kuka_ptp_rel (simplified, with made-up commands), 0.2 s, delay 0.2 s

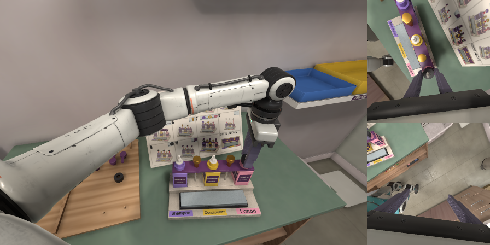R joints 16 117 12 110 -54 105 -156, 297 -412 387, 0 0 -100, 0 -100 0, 128. L joints 83 3 -76 61 77 -98 163, 539 -2 157, 0 0 -100, 96 29 0, 39. Torso joints 385. Base. Head 26 38. Camera 148 38 566, 71 34 -62, 44 -90 0

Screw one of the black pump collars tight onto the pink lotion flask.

L: PTP_REL {A1 0.71, A2 0.17, A3 -1.37, A4 0.00, A5 1.32, A6 0.77, A7 -21.66}
L: GRIP(18.4)
